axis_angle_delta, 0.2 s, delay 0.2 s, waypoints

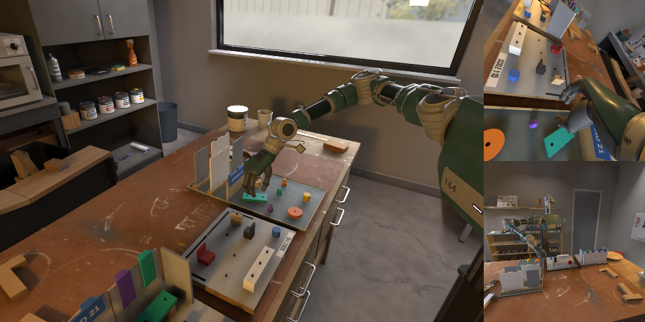R 464 -343 101, 0 1 -100, 82 58 1, 33, tips 15 23 124, 24 71 125, 7 70 125, -10 40 66, -21 39 60. Base. Camera 535 459 656, -2 -87 -49, -100 0 2

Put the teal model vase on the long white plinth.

position: -6.0 -7.0 -2.0; rotation: -0.02 0.01 -1.00 27.0; gripper: 3.2; thumb: 0.0 0.0 0.0; middle: 0.0 0.0 0.0; ring: 0.0 0.0 0.0; little: 0.0 0.0 0.0
base: -0.1 0.0 0.0
